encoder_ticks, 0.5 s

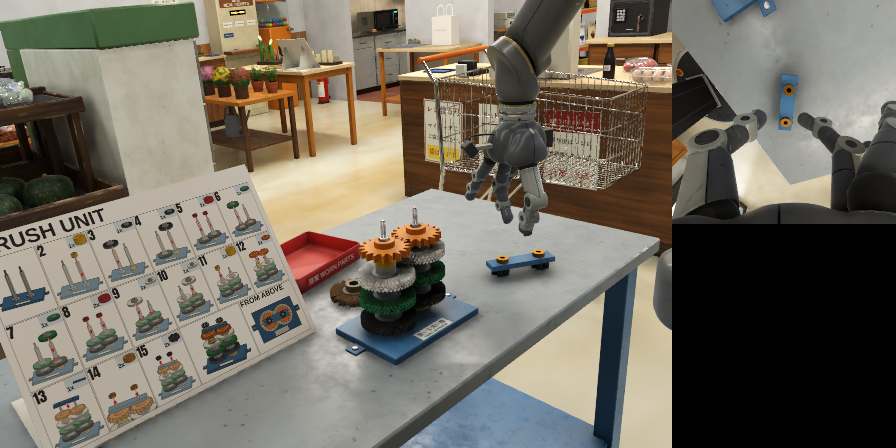R joints -22 19 -20 121 -3 50 -1, 503 29 917, -1 0 -100, 96 -28 -1, 42, tips 0 -36 175, 30 123 158, 0 29 178, -30 122 159. Torso joints 719. Base. Camera -225 771 1306, 83 -43 -35, -49 -87 -9
1803,2262,1819,3419,2010,2613,2032,42,0,-36,175,30,123,158,0,29,178,-30,122,159,719,0,0,2048

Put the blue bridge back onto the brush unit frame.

1839,2306,1828,3435,2064,2541,2015,46,0,-36,175,30,124,157,0,34,178,-30,126,156,719,0,0,2048
